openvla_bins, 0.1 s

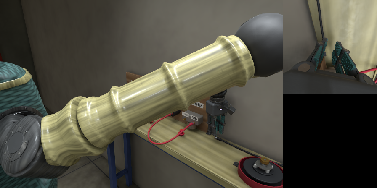R 345 164 939, 10 92 38, -95 21 -25, 26. Camera 565, -2 -93 -36

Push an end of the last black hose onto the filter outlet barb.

133 130 129 128 115 121 58
